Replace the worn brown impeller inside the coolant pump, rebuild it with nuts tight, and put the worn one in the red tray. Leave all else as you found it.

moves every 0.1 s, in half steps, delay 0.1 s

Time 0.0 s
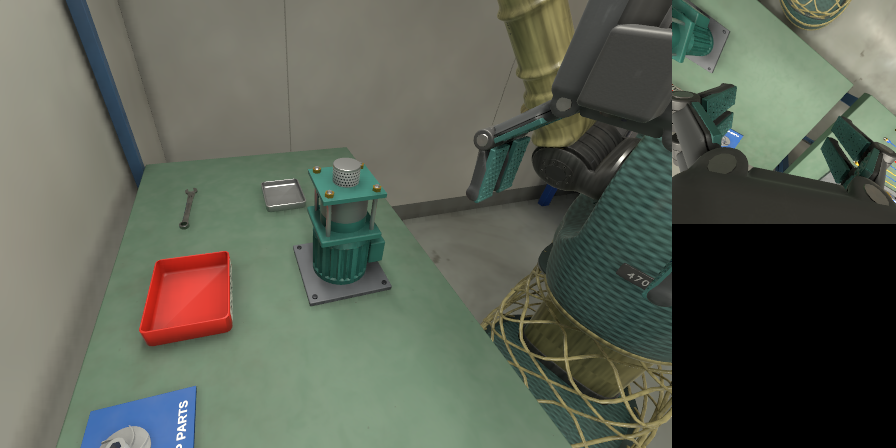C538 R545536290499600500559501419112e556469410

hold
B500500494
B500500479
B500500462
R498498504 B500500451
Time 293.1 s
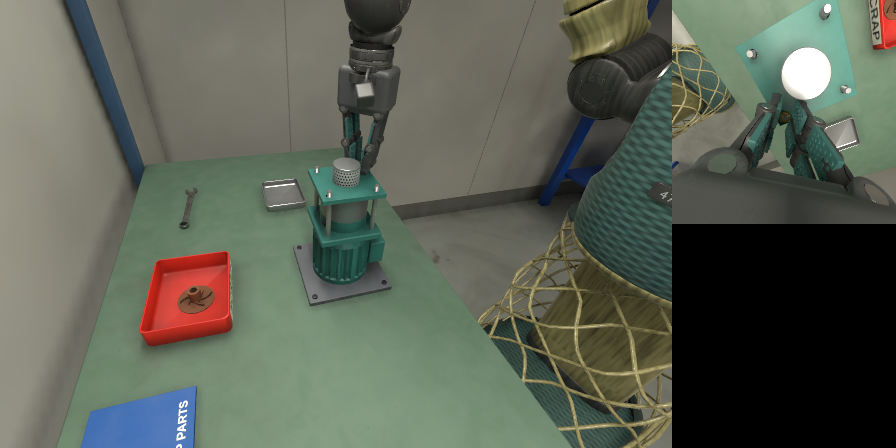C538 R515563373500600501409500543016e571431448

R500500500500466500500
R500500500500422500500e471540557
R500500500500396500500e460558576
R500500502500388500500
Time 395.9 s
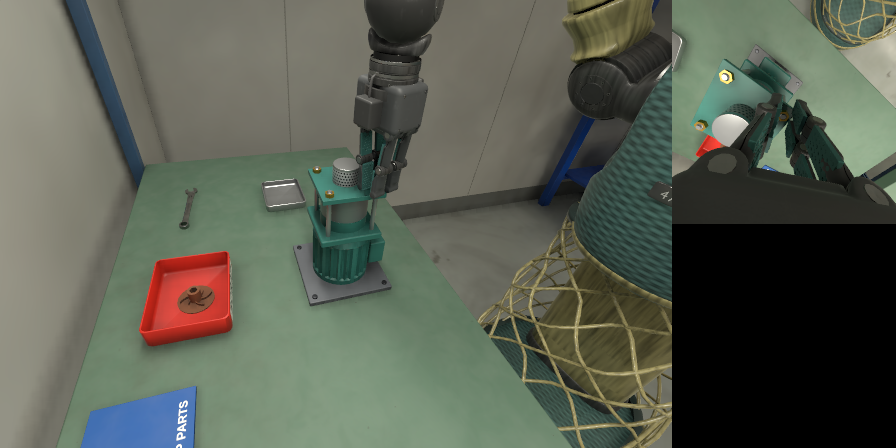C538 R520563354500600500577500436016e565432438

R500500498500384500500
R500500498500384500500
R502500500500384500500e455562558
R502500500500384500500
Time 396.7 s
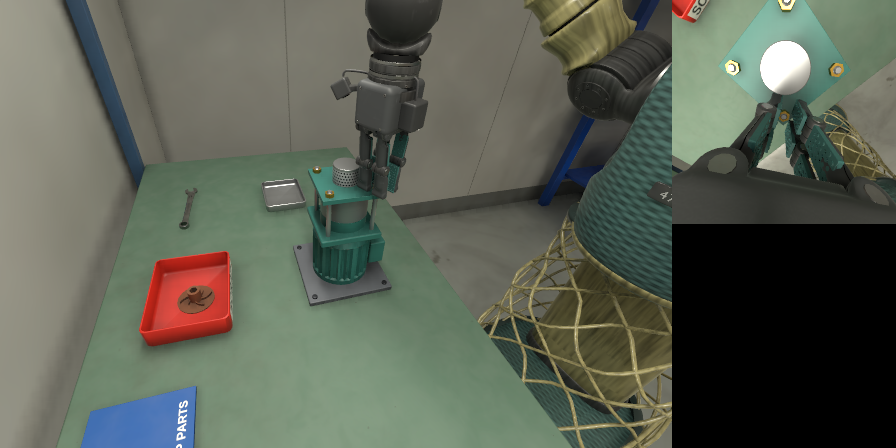C538 R520564354500600501551499586016e548457460

R500500500498408500500e478540524
R502500500500450500500
R502500498500484500500
hold
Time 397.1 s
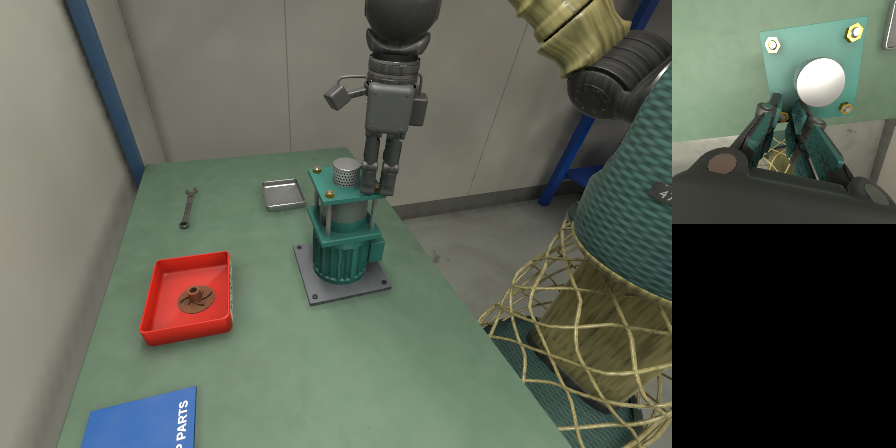C538 R520564354500600500510500599016e545462464

hold
R500498500500502500484
hold
hold
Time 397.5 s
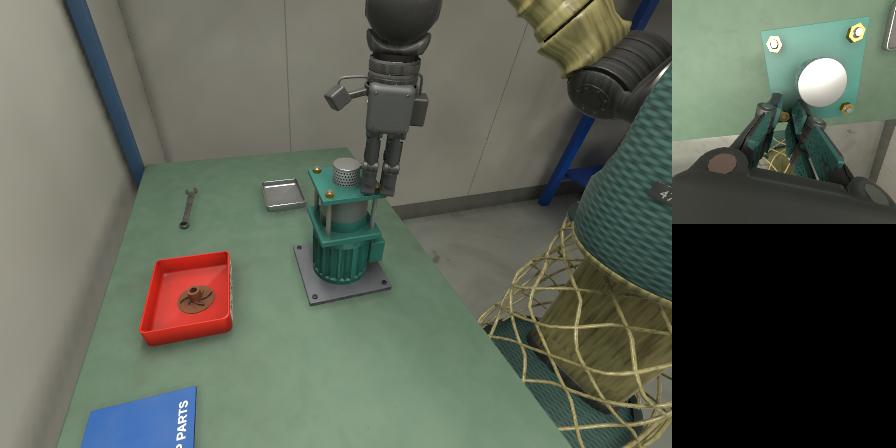C538 R520563354500600500511500599009e545462464

hold
R502500500500516500500
R502500500500558500500e511478487
R502500500502596500500
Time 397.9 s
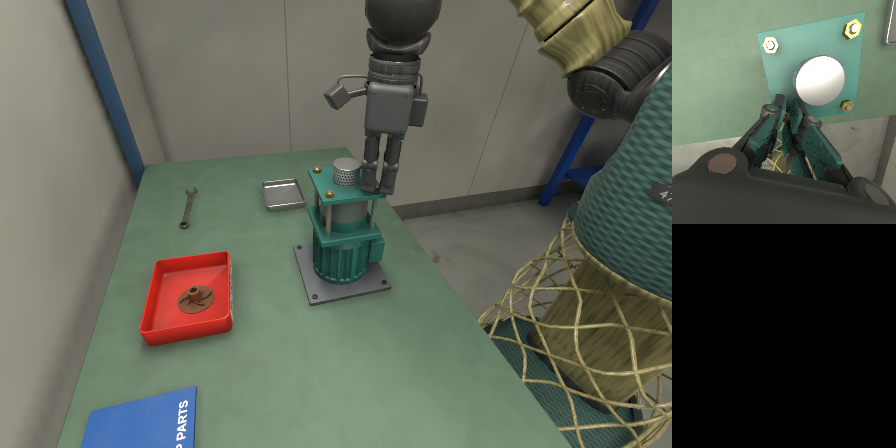C538 R520564354500600500529500596008e546460463

R502500500502610500500e526452470
R502498500502612500500
R502498500502614500500e533446461
R502500500502616500500
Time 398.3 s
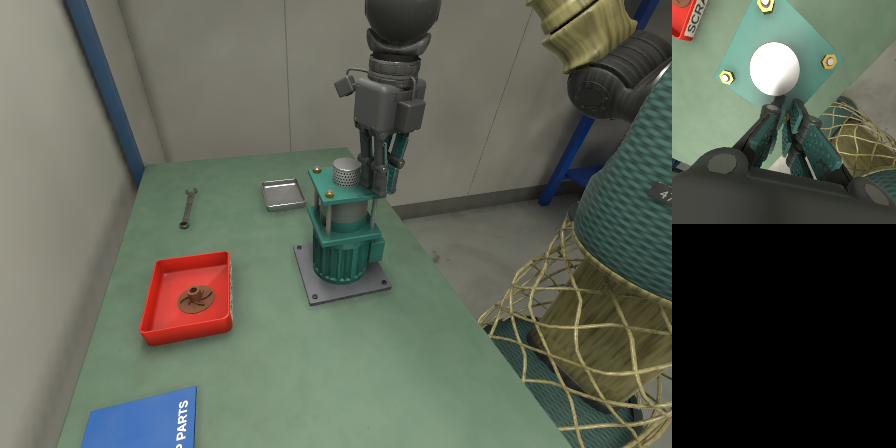C538 R520564354500600500590500543008e552449456

R502500500502618500500
R502500500502618500500e545438440
R502500500502616500500
R502500500502616500500e550440428
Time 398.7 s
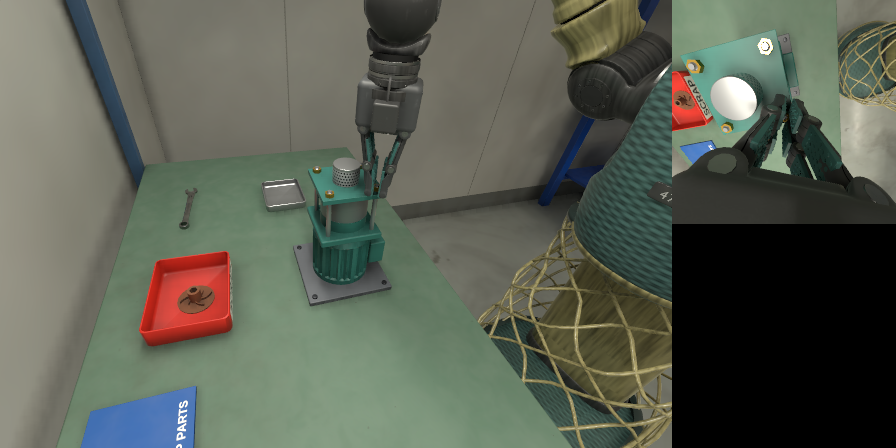C538 R520563354500600500591500458008e561436444

R502500500502618500500
R502500500502616500500
R502500500502616500500e555450409
R502500500502616500500
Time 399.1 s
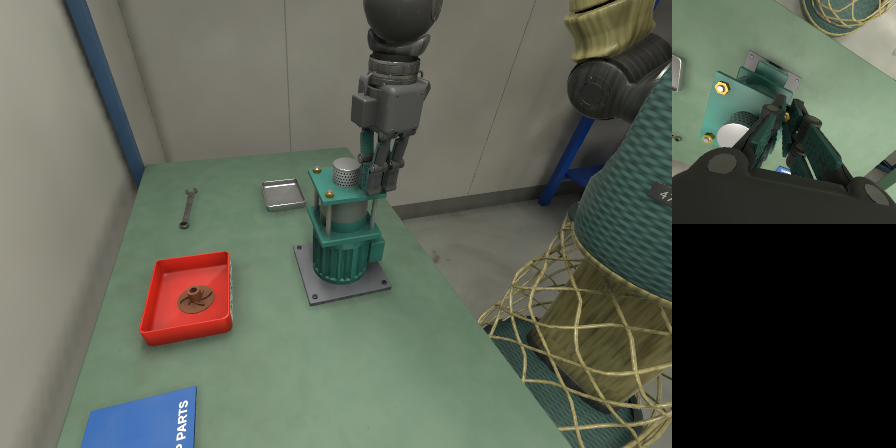C538 R520563355500600500526500404008e573425427

R502500500502618500500e556462403
R502500500504616500500
R502500500504616500500
R502498500502616500500e554484401
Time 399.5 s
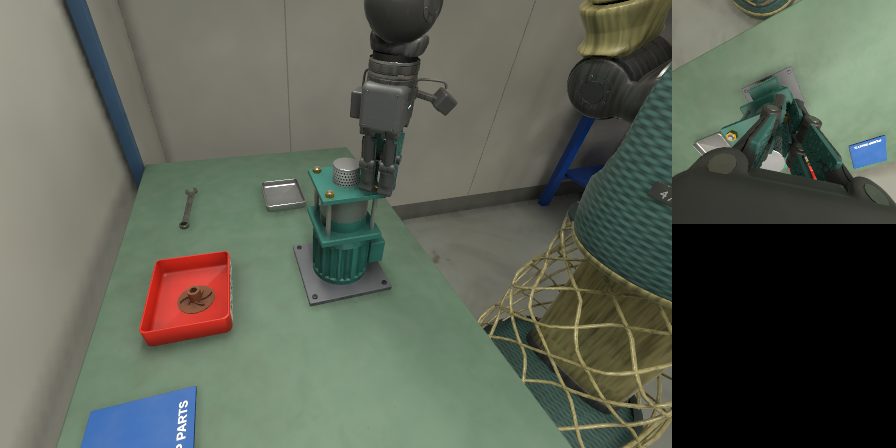C538 R520563355500600500443500418008e585418406

R502498500502616500500
R500498500502616500500
R500498500502618500500e551500395
R500498500502616500500
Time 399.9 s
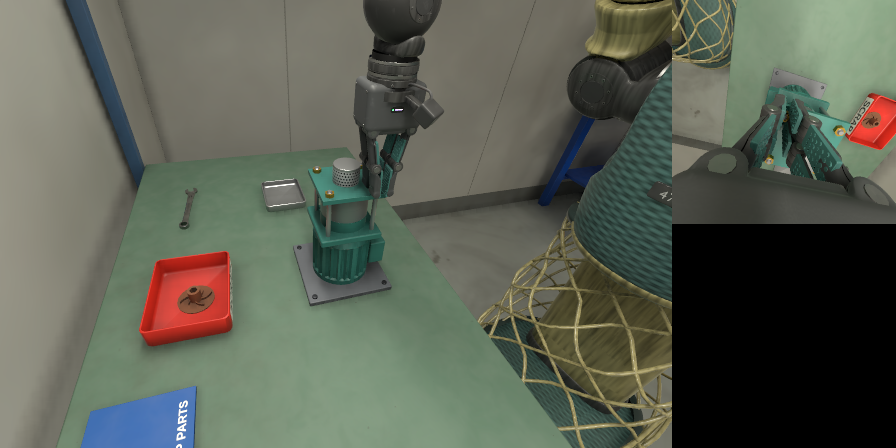C538 R520563355500600499400500492008e595417386

R500498500502616500500e551514395
R500498500504606500500
R500498500504562502500
R500498500502520502500
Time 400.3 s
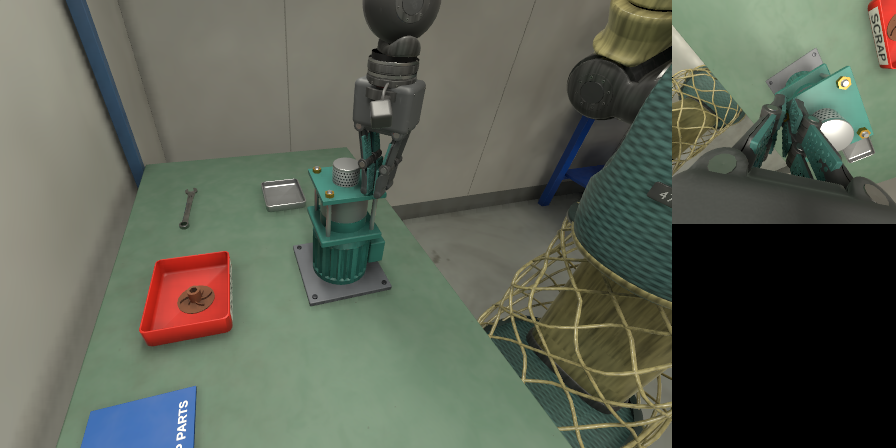C538 R520563355500600500419500558008e604420367

hold
R500498500
R500498500500498500510
R500498500500500500508
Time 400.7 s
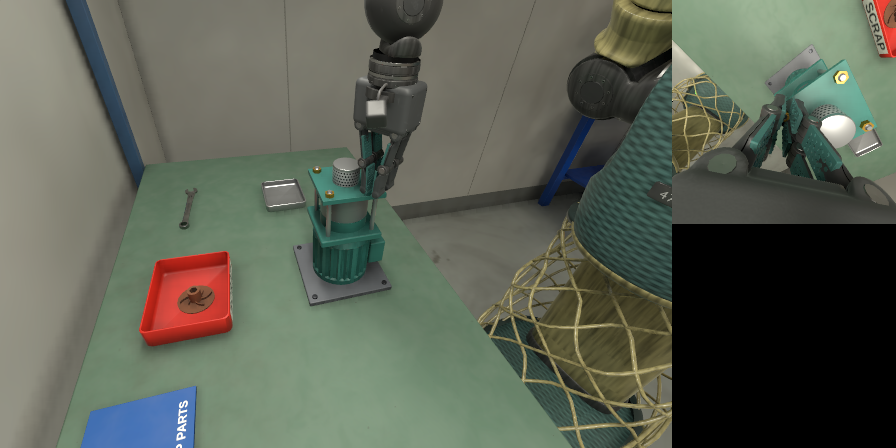C538 R520563355500600500419500559010e604420367

hold
hold
R502500500500488500500e493496515
R502500500500448500500
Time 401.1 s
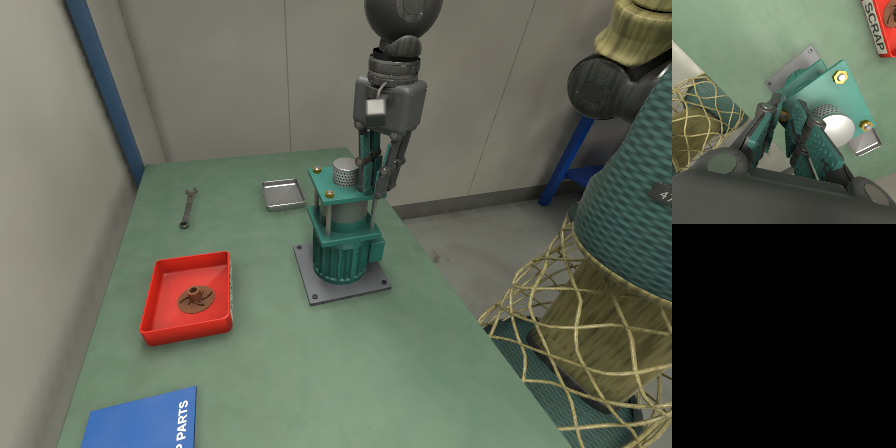C538 R520563355500600500418499557016e604419368

R500500500500408500500e463484581
R500500500500390500500
R500498500500388500500
R500498498500388500500e452496598
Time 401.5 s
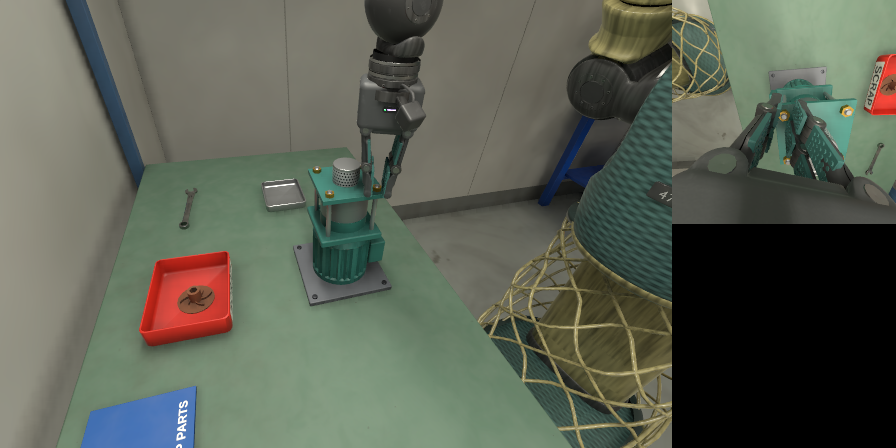C538 R520563355500600501401500485016e596417386

R500498498500388500500
R500500500500388500500
R502500500500388498500
R502500498500388498500e442520599
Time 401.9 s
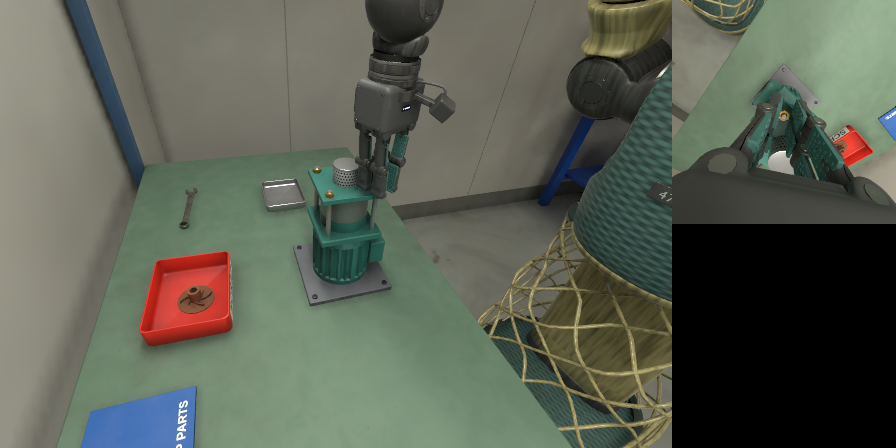C538 R520563354500600501445501417016e585418405

R500500500498390500500
R500502502498390500500
R502500500500390500500e443538589
R502498498500388500500
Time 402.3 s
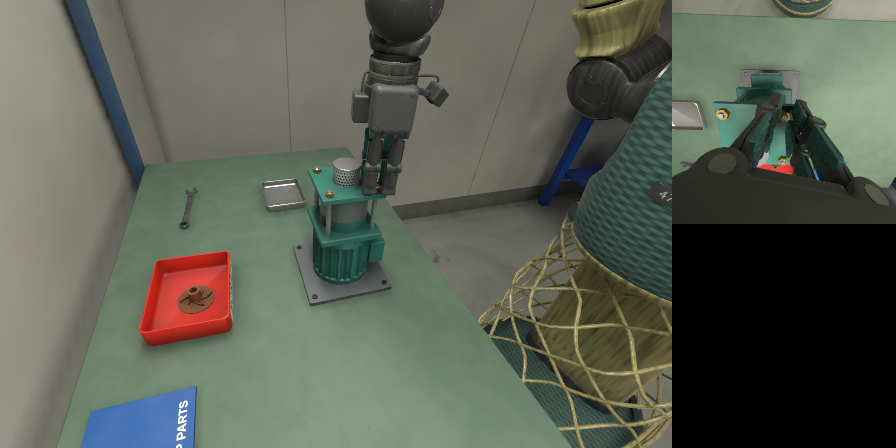C538 R521563354500600501525501403016e573424426

R500500500500390500500
R500502500500390500500e446554577
R500500498500388500500
R500500500500390498500
